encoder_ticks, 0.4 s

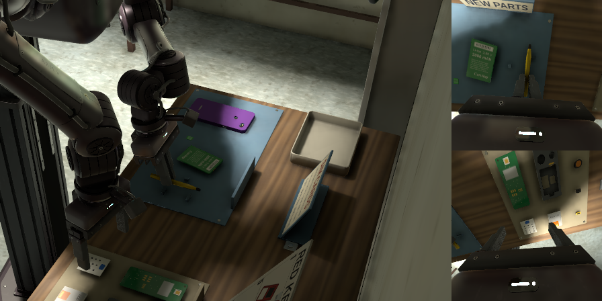R joints -20 115 -34 137 -32 -16 -34, 215 -359 865, 0 0 -100, -37 -93 0, 92. L joints 8 -1 -62 97 -60 -95 -69, 267 -123 820, 25 -4 -97, -17 -99 0, 8. Torso joints 779. Base. Camera 530 -1082 1741, -11 75 -65, 98 19 4
1821,3356,1661,3605,1680,1862,1664,92,2144,2040,1343,3155,1371,964,1268,8,779,0,0,2048

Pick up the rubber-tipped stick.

1820,3356,1663,3605,1678,1862,1665,92,2066,1991,1415,3213,1359,865,1189,0,779,0,0,2048
